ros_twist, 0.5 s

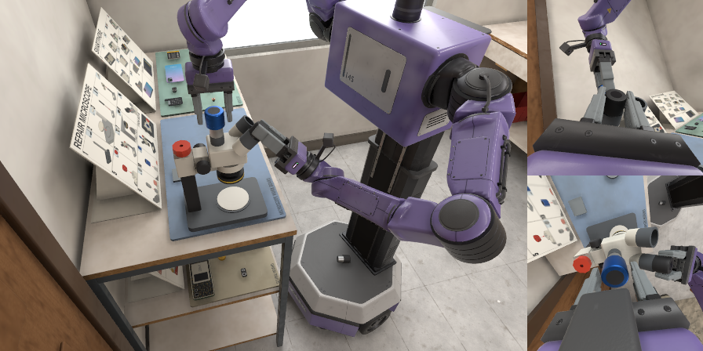R 520 -57 1154, 0 0 -100, -94 33 0, 55. L 430 -4 1119, 54 -64 55, -55 -76 -35, 34. Base. Camera 739 575 1607, -34 -63 -70, -88 48 0

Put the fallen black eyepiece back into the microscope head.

right_twist: {linear: {x: 0.000, y: -0.008, z: 0.098}, angular: {x: 0.00, y: -0.01, z: 0.03}}
right_gripper: {position: 0.055}
left_twist: {linear: {x: 0.000, y: 0.000, z: 0.000}, angular: {x: 0.00, y: 0.00, z: 0.00}}
left_gripper: {position: 0.030}
cmd_vel: {linear: {x: 0.000, y: 0.000}, angular: {z: 0.000}}
